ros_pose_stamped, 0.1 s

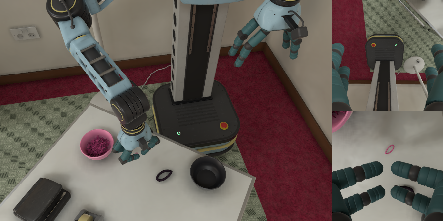R 486 -346 53, 0 0 -100, -41 91 0, 8, tips 19 -13 109, 19 12 109, -19 11 110, -19 -11 110. L 443 -29 339, 0 0 -100, 0 -100 0, 112, tips 19 66 131, 19 -66 131, -19 -66 131, -19 66 131. Camera 881 -346 767, -59 12 -80, 19 98 1
right_pose: {position: {x: 0.4857, y: -0.3459, z: 0.0529}, orientation: {x: 0.209, y: -0.978, z: 0.000, w: 0.001}}
right_gripper: {position: 0.0082}
right_thumb: {thumb_x: 0.0186, thumb_y: -0.0126, thumb_z: 0.1094}
right_index: {index_x: 0.0186, index_y: 0.0117, index_z: 0.1094}
right_middle: {middle_x: -0.0186, middle_y: 0.0113, middle_z: 0.1095}
right_ring: {ring_x: -0.0186, ring_y: -0.0111, ring_z: 0.1096}
left_pose: {position: {x: 0.4435, y: -0.0291, z: 0.3392}, orientation: {x: -1.000, y: -0.001, z: 0.001, w: 0.001}}
left_gripper: {position: 0.1117}
left_thumb: {thumb_x: 0.0186, thumb_y: 0.0661, thumb_z: 0.1310}
left_index: {index_x: 0.0186, index_y: -0.0661, index_z: 0.1310}
left_middle: {middle_x: -0.0186, middle_y: -0.0661, middle_z: 0.1310}
left_ring: {ring_x: -0.0186, ring_y: 0.0661, ring_z: 0.1310}

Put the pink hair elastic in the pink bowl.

right_pose: {position: {x: 0.4856, y: -0.3427, z: 0.0202}, orientation: {x: 0.186, y: -0.983, z: 0.000, w: 0.002}}
right_gripper: {position: 0.0304}
right_thumb: {thumb_x: 0.0186, thumb_y: -0.0237, thumb_z: 0.1093}
right_index: {index_x: 0.0186, index_y: 0.0230, index_z: 0.1093}
right_middle: {middle_x: -0.0186, middle_y: 0.0237, middle_z: 0.1095}
right_ring: {ring_x: -0.0186, ring_y: -0.0235, ring_z: 0.1095}
left_pose: {position: {x: 0.4438, y: -0.0290, z: 0.3390}, orientation: {x: -1.000, y: -0.001, z: 0.001, w: 0.001}}
